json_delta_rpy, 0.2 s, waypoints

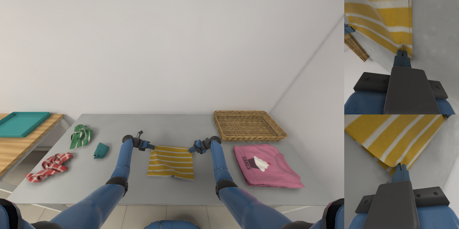R 600 -145 830, 15 66 -74, 42 64 65, 2. L 625 157 831, 22 -63 -74, 33 76 -55, 2. Base. Head 0 42. Camera 114 0 1650, 74 0 -67, 0 -100 0

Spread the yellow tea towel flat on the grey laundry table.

{"right": {"position": {"x": 1.1, "y": -2.3, "z": 0.6}, "rotation": {"roll": -0.6, "pitch": 0.0, "yaw": -0.4}, "grip": 0.17}, "left": {"position": {"x": 1.7, "y": 2.4, "z": 0.4}, "rotation": {"roll": 0.3, "pitch": -0.1, "yaw": 0.5}, "grip": 0.17}, "base": {"forward": 0.1, "left": 0.0, "turn_left": 0.0}, "head": {"pan": 0.0, "tilt": 0.1}}
